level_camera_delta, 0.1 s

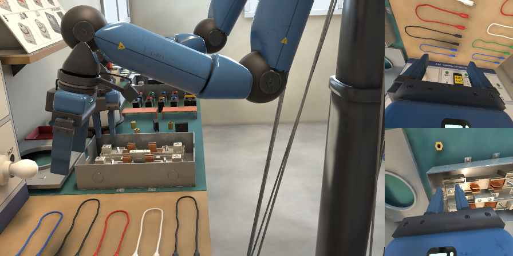R -261 380 1015, 0 100 0, 100 0 7, 30. L -229 273 618, -24 97 -5, 2 -5 -100, 94. Base. Camera 475, -1 35 94, 100 3 0

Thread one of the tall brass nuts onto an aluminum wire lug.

R495495541500486500501 L500500501 B500500500
